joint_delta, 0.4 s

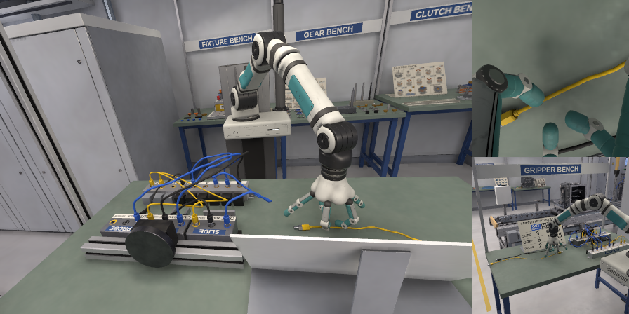R joints -23 51 77 0 52 15, 650 258 29, 0 0 -100, 99 14 0, 33, tips 0 -24 133, 112 -36 130, 14 20 133, -14 20 133, -113 -37 129. Torso joints 659. Base. Camera 1152 87 473, -90 -14 -41, -10 99 -11

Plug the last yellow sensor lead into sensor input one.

R545480541498481457501t500500500i501500499m500500500r500500500l500500499 B500500500
